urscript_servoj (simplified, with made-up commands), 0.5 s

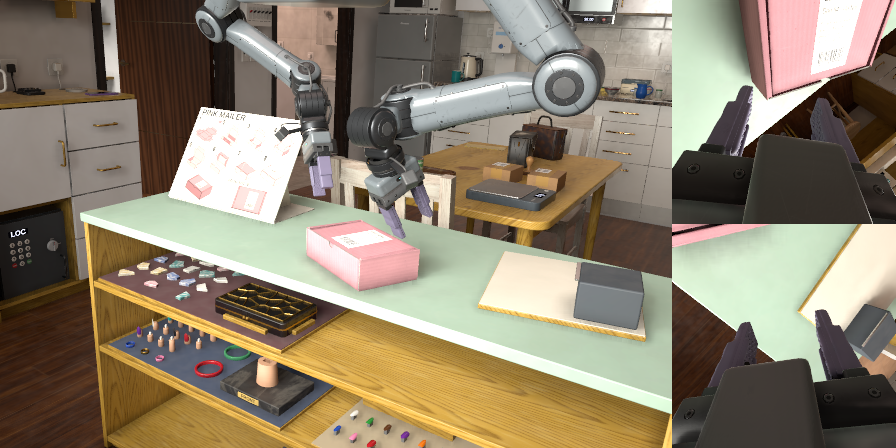R joints 29 38 -115 125 -67 -105 100, 110 -187 171, 48 -11 -87, 85 -20 49, 60. L joints 29 58 -85 117 -43 -18 100, 179 143 157, -19 -46 -87, -38 -78 50, 60. Torso joints 647. Base. Camera -761 -889 509, 66 69 -30, 73 -68 4
right: servoj([0.4977, 0.6564, -2.0156, 2.1731, -1.1726, -1.8262, 1.7484])
right: rq_move(93)
left: servoj([0.5054, 1.0091, -1.4852, 2.0393, -0.7573, -0.3134, 1.7510])
left: rq_move(93)
set_torso([0.647])
set_base([0.000, 0.000, 0.0000])

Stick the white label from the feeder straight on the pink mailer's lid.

right: servoj([0.4972, 0.6575, -2.0151, 2.1734, -1.1722, -1.8268, 1.7475])
left: servoj([0.4535, 1.1683, -1.4416, 2.0673, -0.6604, -0.2659, 1.8232])
set_base([0.000, 0.000, -0.0002])
